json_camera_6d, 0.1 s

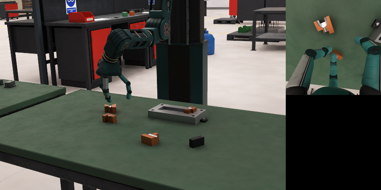R -125 10 1557, 4 96 26, 70 16 -70, 48, tips 0 -14 153, 60 35 153, -12 7 152. Base. Camera 497, -4 -96 -26
{"arm": {"position": [-0.125, 0.010, 1.557], "rotation": [0.713, -0.215, 0.667, 0.699, 0.158, -0.697], "gripper": 0.048, "thumb": [0.000, -0.014, 0.153], "index": [0.060, 0.035, 0.153], "middle": [-0.012, 0.007, 0.152]}, "base": [0.000, 0.000, 0.000]}

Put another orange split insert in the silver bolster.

{"arm": {"position": [-0.125, 0.010, 1.557], "rotation": [0.713, -0.214, 0.667, 0.699, 0.159, -0.697], "gripper": 0.048, "thumb": [0.000, -0.014, 0.153], "index": [0.060, 0.035, 0.153], "middle": [-0.012, 0.007, 0.152]}, "base": [-0.010, 0.000, -0.094]}
